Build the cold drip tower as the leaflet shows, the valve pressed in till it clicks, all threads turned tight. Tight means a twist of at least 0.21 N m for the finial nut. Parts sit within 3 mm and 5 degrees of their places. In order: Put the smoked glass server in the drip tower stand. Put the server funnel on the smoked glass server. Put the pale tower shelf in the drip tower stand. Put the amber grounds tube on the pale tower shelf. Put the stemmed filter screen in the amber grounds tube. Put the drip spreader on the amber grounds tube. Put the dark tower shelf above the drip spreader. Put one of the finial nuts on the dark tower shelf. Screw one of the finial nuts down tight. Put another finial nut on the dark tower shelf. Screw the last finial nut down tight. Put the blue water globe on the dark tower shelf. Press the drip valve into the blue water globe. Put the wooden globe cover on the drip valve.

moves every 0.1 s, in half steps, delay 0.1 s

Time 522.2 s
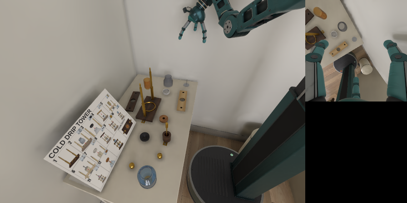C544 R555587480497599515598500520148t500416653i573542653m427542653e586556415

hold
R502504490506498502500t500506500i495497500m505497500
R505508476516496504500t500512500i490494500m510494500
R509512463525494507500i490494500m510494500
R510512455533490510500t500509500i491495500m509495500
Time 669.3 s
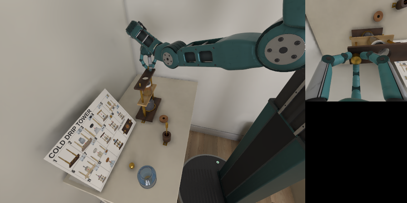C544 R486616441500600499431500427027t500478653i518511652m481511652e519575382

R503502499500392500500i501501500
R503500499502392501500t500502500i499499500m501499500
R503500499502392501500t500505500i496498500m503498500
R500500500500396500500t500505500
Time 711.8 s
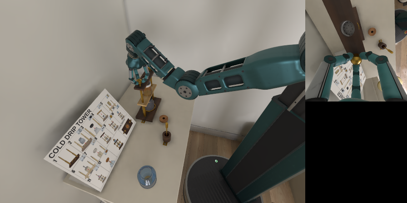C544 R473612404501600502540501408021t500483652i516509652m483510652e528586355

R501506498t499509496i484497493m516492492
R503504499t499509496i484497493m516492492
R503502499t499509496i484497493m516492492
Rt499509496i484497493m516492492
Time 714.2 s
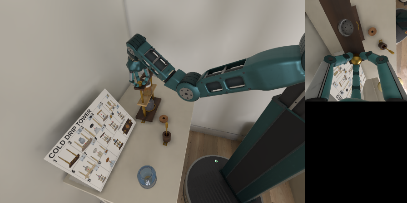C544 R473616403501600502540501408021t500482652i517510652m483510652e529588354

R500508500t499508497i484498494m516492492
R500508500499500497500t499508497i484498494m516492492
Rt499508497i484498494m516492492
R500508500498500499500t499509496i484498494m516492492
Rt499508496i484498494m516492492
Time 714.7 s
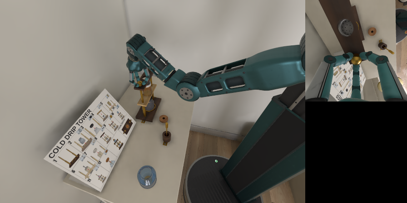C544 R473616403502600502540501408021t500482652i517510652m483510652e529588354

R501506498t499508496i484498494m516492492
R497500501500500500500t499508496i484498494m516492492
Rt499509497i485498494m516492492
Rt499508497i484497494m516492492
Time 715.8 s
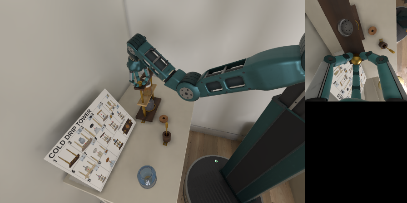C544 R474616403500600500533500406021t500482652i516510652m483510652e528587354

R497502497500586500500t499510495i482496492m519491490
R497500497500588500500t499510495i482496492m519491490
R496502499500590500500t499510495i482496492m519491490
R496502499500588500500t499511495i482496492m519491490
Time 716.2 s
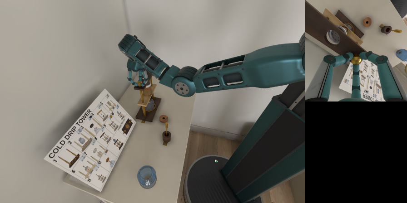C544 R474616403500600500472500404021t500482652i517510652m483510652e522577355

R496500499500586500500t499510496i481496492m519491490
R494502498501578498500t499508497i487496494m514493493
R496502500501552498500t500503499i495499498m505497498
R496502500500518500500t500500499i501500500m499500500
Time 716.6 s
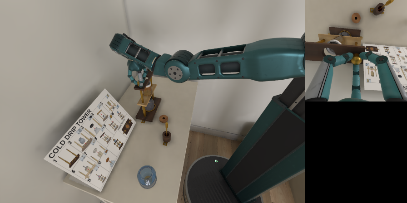C544 R474616402501600500424500435022t500482652i517510652m483510652e516561358

R496502500500474500500t500499500m499501500
R496502499500440500500t500498500i501501500m498501500
R496502499500420500500t500498500i501501500m498501500
R499502497500404500500t500498499i502501499m497502500
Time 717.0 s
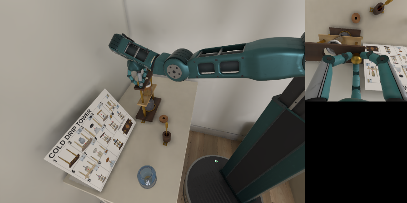C544 R473616403500600500442500419026t500479653i519511653m482511652e520572356

R503500499500394500500m498501500
R504500500500390500500
R502500501500388500500t500503500i497498500m504498500
R502500501499388502500t500503501
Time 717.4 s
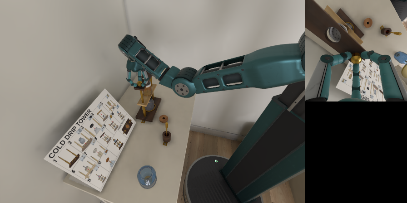C544 R473616402501600500515500401030t500477652i520512652m480512652e528586354

R501500503499402502500t500503501
R501500503500440500500t500504500i501500500m504497500
R500500500500490500500t500501499i498499499m502499499
R500500500500550500500t500505497i492495496m508495496
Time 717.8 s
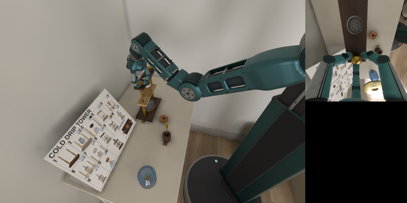C544 R473616403501600500566500424025t500480653i519511653m483510653e532589356

R501502498500592500500t500507496i489494495m510494494
R498500499500608500500t500508497i489493495m512493494
R498498499500612500500t500509496i488493494m513493493
R498498499502612501500t500511496i486492494m514492493
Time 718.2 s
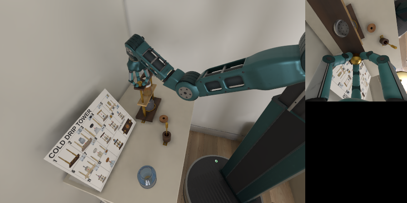C544 R473616402500600499508499400022t500481652i518510652m484509652e525583354

R498498499503610499500t500512495i485491493m515491492
R498498499501598498500
R498498499501588498500i485491492
R498498499500568500500t500506497i492495496m508495496
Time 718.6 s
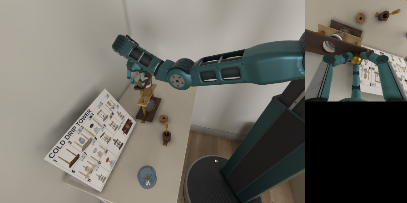C544 R473616402500600500438500422022t500481652i517510652m484509652e518567357

R500498500500538500500t500501500i500500501m499500500
R498498499500496500500t500499500i501501500
R498500499500456500500t500498500i501501500m499501500
R498502499500432500500t500498499i501501499m498501499
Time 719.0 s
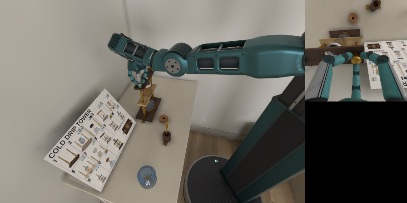C544 R473616403500600500427500432025t500479653i519511653m483510652e518567357

R501502498498416499500t500499499i502501499m497501500
R501500498500402500500
R502500501500392500500i501500500
R502500501500388500500t500499501i501501501
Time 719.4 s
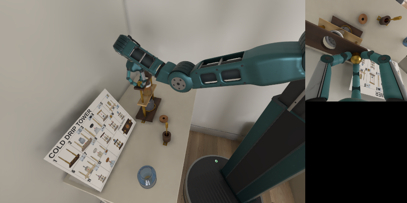C544 R473616402500600500482500402029t500478652i521512652m481511652e525582354

R502500501500388500500t500503501i497498501m503498501
R502500501500390500500
R502500501502416501500t500505500i496497500m504498500
R501500503501458503500t500506500i499499500m505497500
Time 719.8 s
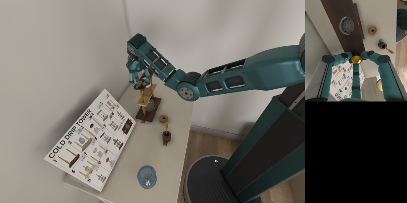C544 R473616402501600500558500418026t500480653i520511653m482510653e532589355

R502500501500516500500t500501499i498499499m502499499
R500500500498568499500t500505497i492495496m508495496
R501502498498600499500t500509495i487493493m514492492
R500500500500610500500t500511495i487492493m514492492
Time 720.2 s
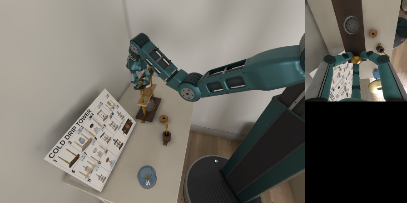C544 R473616402500600499539499408023t500481652i518511652m483510653e529587354

R500500500503612499500t500512495i486492493m515492492
R500498500503612499500t500513494i485491493m516491491
R500498500500604500500t500514494i485491492
R498498499500592500500m516490491
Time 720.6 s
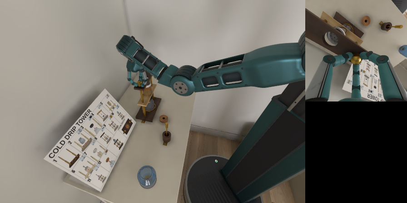C544 R473616402500600500460500408021t500481652i517510652m484509652e521574355

R498498499500582500500t500511495i488493494m513492493
R500498500500556500500t500504498i495497498m505497498
R500498500500522500500t500499500i501500500m499500500
R498500499500478500500t500499500m499501500
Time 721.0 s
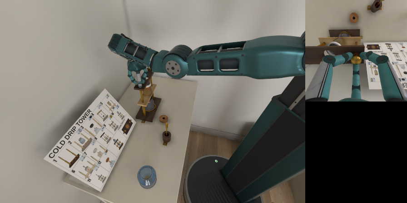C544 R473616403500600500422500438022t500481652i518510652m484509653e516561358

R500500500500444500500t500498500i501501500m498501500
R501500498500424500500t500498500i501501500m498501500
R500500500500410500500t500498500i502501500m497502500
R500502500500396500500
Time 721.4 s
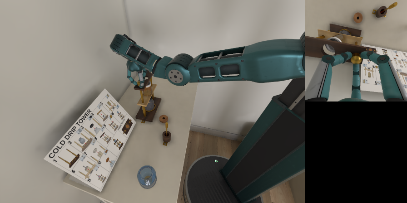C544 R473616402500600500453500412027t500477653i520511652m482510653e521576355

R502502501500390500500i501500500m498501500
R503500499500388500500t500504500i497498500m503498500
R503500499500390500500t500506500i496497500m504497500
R502500501500396500500
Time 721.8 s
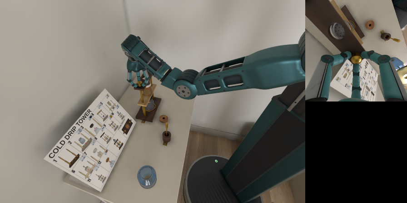C544 R473616402501600500531500405028t500478653i520511653m481511653e529588354

R501500503500432500500t500501500i499500500m505497500
R501500503499478502500t500504498i496497498m504498498
R500502500499538502500t500508496i489494494m511494494
R500502500500584500500t500513494i483490491m516491490
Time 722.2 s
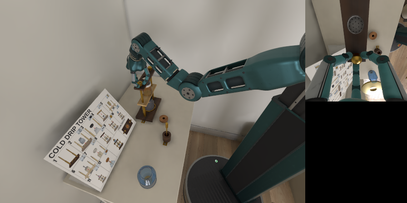C544 R473616402500600500562500422024t500481653i519511653m483510653e531589355

R500500500500606500500t500510496i487493494m513493493
R500498500501612498500t500511496i486492494m514492493
R500498500501612498500t500512495i485492493m515492492
R500498500501610498500t500513494i483491492m517491491
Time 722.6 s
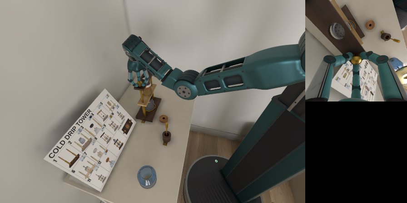C544 R473616402500600499491499400022t500482653i517510652m484509652e524580354

R500498500502600501500i483491491
R498500499502590501500
R498498499500570500500
R501498498500538500500
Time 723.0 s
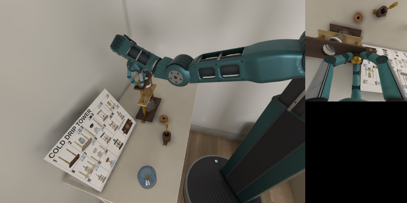C544 R473616403500600500429500430021t500482653i517510652m484509652e517564358

R499498497500512500500
R499498497500502500500
hold
hold
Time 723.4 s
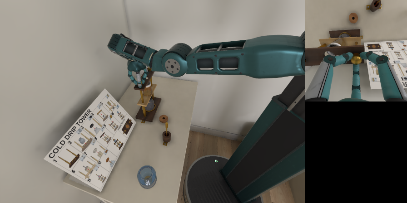C544 R473616403500600500422500437021t500482653i517510652m484509652e516562358

R498498499500502500500t500508496i490495495m510494495
R498500499500498500500t500501499i498499499m502499499
R498500499500472500500t500499500i501500500m499500500
R501500498500442500500t500499500i501501500m498501500
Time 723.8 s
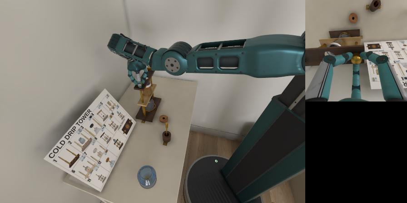C544 R473616403500600500423500436023t500480653i518510653m484509652e517564358

R501500498500424500500t500499500i501501500m498501500
R500500500500408500500t500498500i502501500m497502500
R500500500500396500500t500497499i503502500m497502500
R502502501500390500500
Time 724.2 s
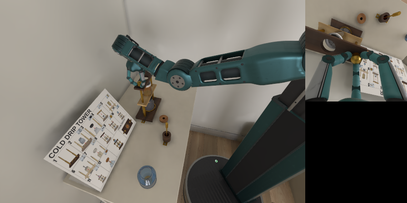C544 R473616402500600500473500404028t500478653i520512653m481511652e524580354

R502502501500390500500t500505500i496498500m503498500
R502500501500390500500t500505500
R502500501500398500500t500505500
R502500501499436502500t500500499i499500500m504497500
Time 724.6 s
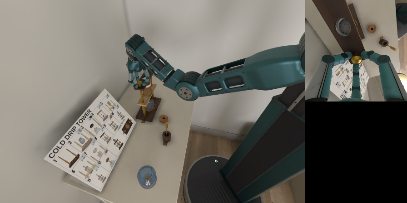C544 R473616402501600500550500414025t500480653i519511653m483510653e531589355

R502500501499484502500t500502499i497498498m502499499
R502500501500544500500t500507497i490494495m508495496
R500500500500588500500t500511496i486492493m513493493
R500500500500608500500m513492493
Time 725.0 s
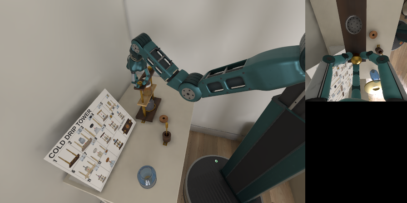C544 R473616402500600500547500412023t500481652i517510652m483510653e530588354

R500500500500612500500t500511495i486492493m514492492
R500500500501612498500t500512495i484491492m516491492
R498498499501608498500t500513494i483491491m516491491
R498498499501598498500
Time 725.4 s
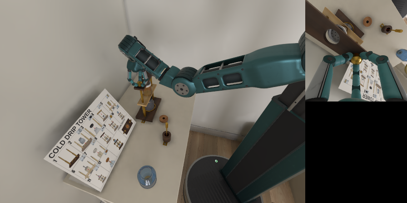C544 R473616403500600500469500405021t500482652i517510652m484509652e521576355

R498498499500588500500
R498498499500568500500t500507497i491495496m509495496
R501498498500538500500t500501500i499499500m501500500
R499498497500500500500t500499500i501500500m499500500
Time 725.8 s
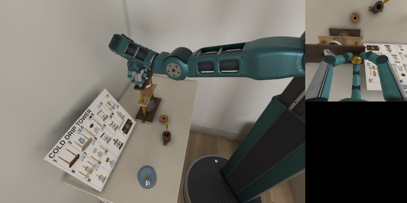C544 R473616403500600500423500436022t500481652i517510652m484509652e516561358

R498500499500460500500t500498500i501501500m499501500
R499500497500434500500t500498499i502501499m499501499
R501500498500416500500t500498499i502501499m498501499
R500500500500402500500m497501500
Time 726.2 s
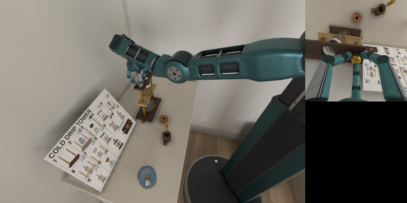C544 R473616402500600500446500416027t500478652i519511652m482510652e520574355

R502502501500394500500t500499499
R502502501500390500500t500499500
R502500501500388500500t500503501i497498501m503498501
R502500501499388502500t500503501m504498500
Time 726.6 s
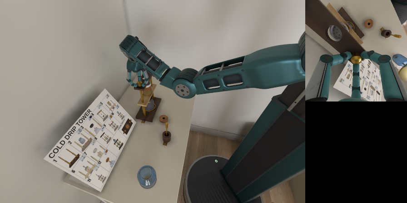C544 R473616402501600500521500402030t500477652i521512652m480511652e528587354

R502500501499412502500t500504500i496498500
R501500503500454500500t500505500i500500499m505497500
R502500501500510500500t500505500i500500499m501500500
R500500500500564500500t500501499i496498498m504498498
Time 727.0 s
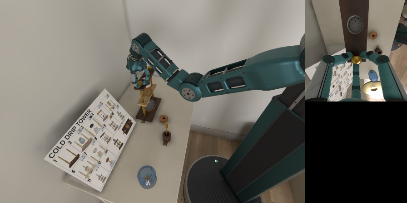C544 R473616402501600500565500424024t500481653i519511653m483510653e532589355

R500502500500598500500t500505497i489494496m510494495
R503500499500610500500t500509495i484491493m514492492
R501498498500612500500t500513494i482490491m516491491
R500500500501612498500
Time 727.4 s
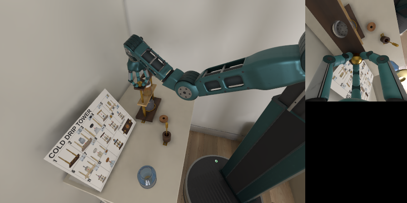C544 R473616403500600499501499400021t500481652i517510652m484509652e525582354

R501498498501606498500
R501498498503594499500
R499498497500582500500t500510495i486492493m513493493
R499498497500558500500t500504498i494496497m506497497
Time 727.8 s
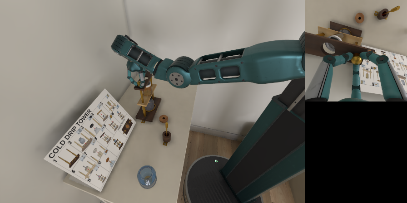C544 R473616403500600500434500425021t500482652i517510652m485509652e518566357

Rt500499500i501500500m499500500
R499498497500482500500t500499500m499501500
R499500497500446500500t500499500i501501500m498501500
R501500498500426500500t500498500i502501500m498501500
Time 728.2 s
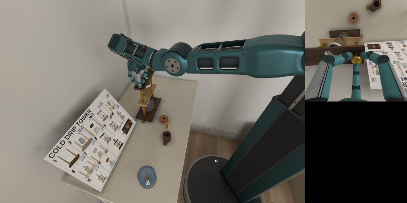C544 R473616403500600500429500430025t500480652i519511652m483510652e518568357

R501500498500412500500t500498500m498501500
R500500500500398500500t500498499
R502502501500390500500
R502500501500390500500t500502500i498499500m502499500
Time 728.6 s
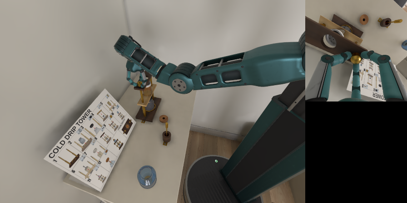C544 R473616402500600500489500401029t500477652i521512652m481511652e525583354

R502500501500390500500t500503501i496498500m504498500
R502500501500394500500
R501500503499426502500t500505500i500500499m504498500
R501500503499472502500t500502499i497499499m502499499
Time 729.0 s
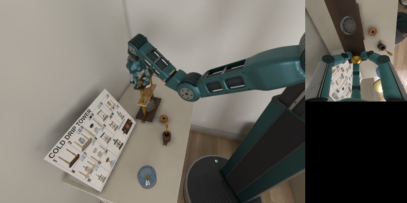C544 R473616402501600500561500421025t500479653i519511653m483510653e532590355

R502500501500532500500t500506497i491495496m509495496
R501500498500582500500t500510495i485491493m515491491
R500500500500608500500t500508496i488493494m513493493
R500500500500612500500t500509496i487493494m514492493
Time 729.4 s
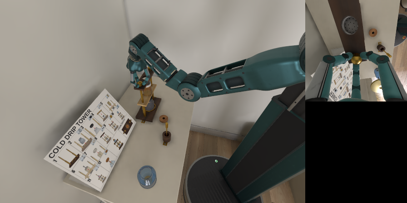C544 R473616402500600500533500406022t500481652i517510652m484509652e528586354

R501500498501612498500t500510496i486492493m515492492
R501498498501610498500t500511495i484491492m516491491
R501498498501600498500
R499498497500590500500
